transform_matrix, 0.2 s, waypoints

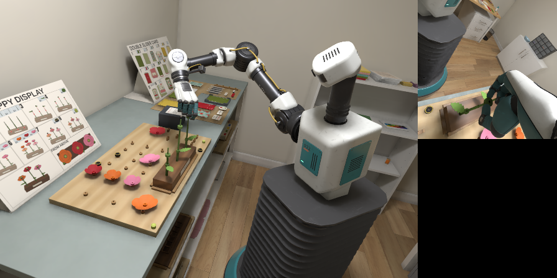R 433 -334 198, 3 5 -100, -8 100 5, 5, tips 17 32 106, 18 61 108, 7 44 67, -10 41 60, -21 41 54. Base. Camera 778 492 618, -41 -77 -49, -90 41 11
matrix: -0.996 -0.080 0.027 0.433 -0.078 0.995 0.054 -0.334 -0.031 0.052 -0.998 0.198; gripper: 0.005; thumb: 0.017 0.032 0.106; index: 0.018 0.061 0.108; middle: 0.007 0.044 0.067; ring: -0.010 0.041 0.060; little: -0.021 0.041 0.054
base: 0.000 0.000 0.000

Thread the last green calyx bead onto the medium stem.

matrix: -0.996 -0.080 0.027 0.434 -0.078 0.996 0.053 -0.335 -0.031 0.051 -0.998 0.197; gripper: 0.002; thumb: 0.017 0.034 0.105; index: 0.018 0.058 0.106; little: -0.021 0.040 0.054
